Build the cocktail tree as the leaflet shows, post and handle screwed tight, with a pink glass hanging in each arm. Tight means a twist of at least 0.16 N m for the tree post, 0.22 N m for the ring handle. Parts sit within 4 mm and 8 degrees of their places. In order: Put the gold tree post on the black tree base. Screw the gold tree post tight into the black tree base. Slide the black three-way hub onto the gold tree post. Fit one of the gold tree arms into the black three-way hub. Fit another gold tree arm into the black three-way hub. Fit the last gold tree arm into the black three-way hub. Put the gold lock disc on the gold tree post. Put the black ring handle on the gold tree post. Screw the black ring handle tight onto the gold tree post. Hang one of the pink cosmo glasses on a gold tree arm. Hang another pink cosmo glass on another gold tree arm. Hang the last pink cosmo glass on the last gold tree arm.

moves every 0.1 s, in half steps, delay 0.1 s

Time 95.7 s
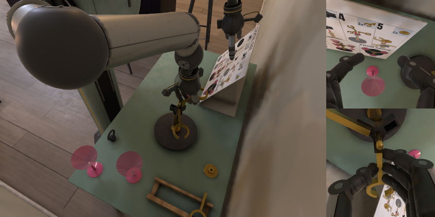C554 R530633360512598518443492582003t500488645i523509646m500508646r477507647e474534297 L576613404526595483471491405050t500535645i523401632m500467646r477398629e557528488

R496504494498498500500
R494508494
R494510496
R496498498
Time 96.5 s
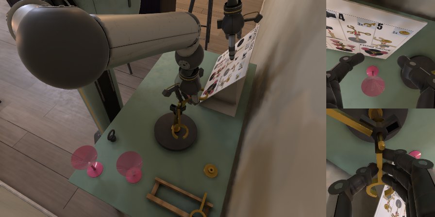C554 R530633360512598517443493582003t500488645i523510646m500508646r477507647e474534297 L576613404526595483471491405050t500535645i523401632m500467646r477398629e557528488

hold
R496496496
R498492494
R498492498498502498500
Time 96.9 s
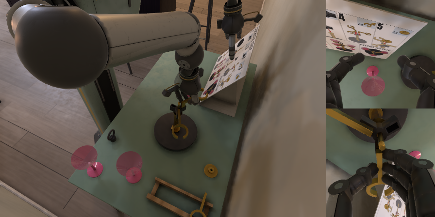C554 R530633359512598517443493582003t500488645i523509646m500508646r477507647e474534297 L576613404526595483471491405050t500535645i523401632m500467646r477398629e557528488

R498492504498506496500
R498494506498504496500m500489495r500489495
hold
hold
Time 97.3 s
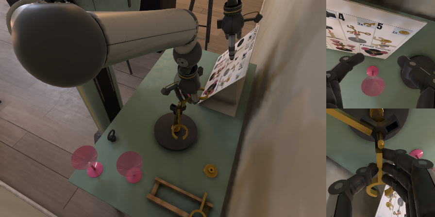C554 R530632359514598515445495583003t500488645i523509646m500508646r477507647e474533297 L576613404526595483471491405050t500535645i523401632m500467646r477398629e557528488

hold
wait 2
R498500502502504500500
R500502504506506498500
hold
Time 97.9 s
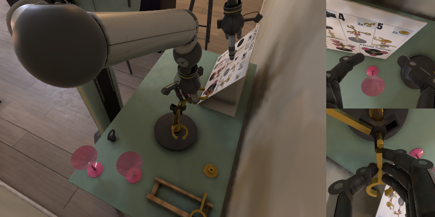C554 R530632360515597517447494584003t500488645i523509646m500508646r477507647e473534296 L576613404526595483471491405050t500535645i523401632m500467646r477398629e557528488

hold
R498498500500500500500
hold
hold
R496500500
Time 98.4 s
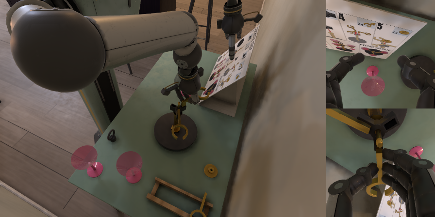C554 R531632360515597517447493584003t500488645i523509646m500508646r477507647e473534296 L576613404526595483471491405050t500535645i523401632m500467646r477398629e557528488

R496502500
R496504500
R498504502
R498506502
R498506500
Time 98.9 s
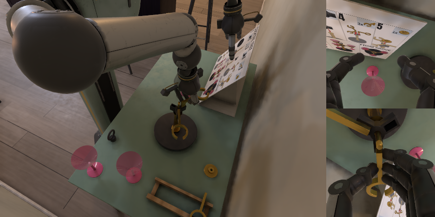C554 R530633360515597517447493584003t500488645i523509646m500508646r477507647e473535296 L576613404526595483471491405050t500535645i523401632m500467646r477398629e557528488

R498504500
R498504500
R498506500
R498508500
